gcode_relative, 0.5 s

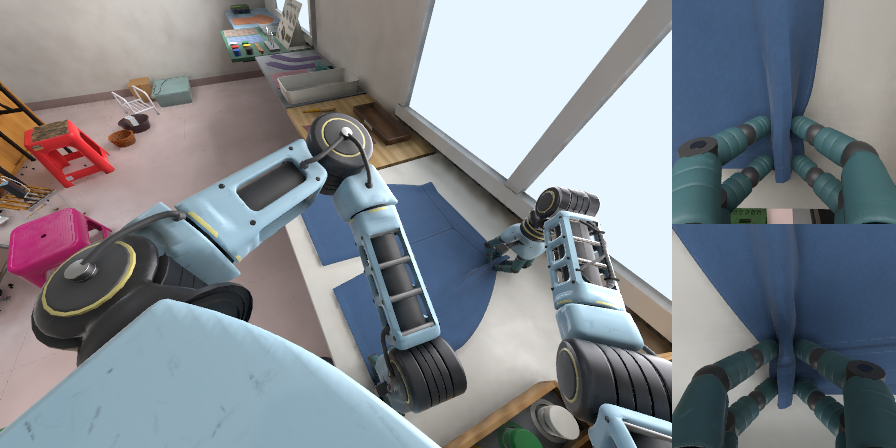R 610 -152 17, 0 0 -100, 52 85 0, 10, tips 19 -11 132, 19 15 131, -19 16 131, -19 -12 131. L 198 -29 16, 0 0 -100, -53 -85 0, 14, tips 19 13 132, 19 -17 131, -19 -16 131, -19 15 131. Base. Head 35 52. Camera 114 43 559, 51 35 -79, 57 -82 0

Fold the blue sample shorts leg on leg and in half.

T1 G91 G1 X3.1 Y5.0 Z0.3 A0.0 B0.0 C0.0 S0.0
T1 M100 (thumb) 0.1 3.0 -0.3
T1 M100 (index) 0.0 -5.6 -0.1
T1 M100 (middle) 0.0 -6.6 0.1
T1 M100 (ring) 0.0 4.6 -0.2
T2 G91 G1 X3.0 Y4.9 Z0.5 A0.0 B0.0 C0.0 S5.5
T2 M100 (thumb) 0.0 0.9 -0.5
T2 M100 (index) 0.0 2.1 -0.2
T2 M100 (middle) 0.0 -0.7 0.0
T2 M100 (ring) 0.0 -4.4 0.1
